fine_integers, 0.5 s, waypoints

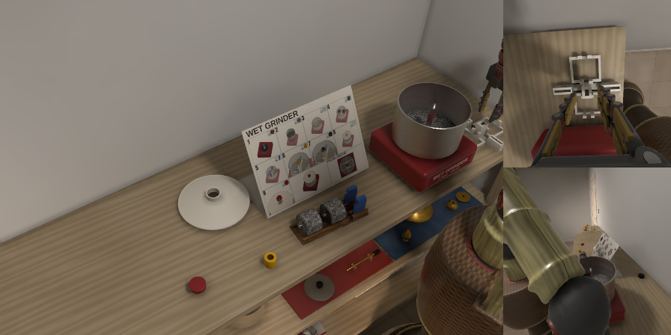R 319 -556 116, 0 0 -100, -96 27 0, 45. Base. Camera -35 1078 1360, 46 -51 -73, -74 -67 -1
31903,-55595,11616,18912,-25067,4,4502,0,0,0

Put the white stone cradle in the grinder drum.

32131,-55055,7076,19203,-24844,54,4501,-9,-11,0
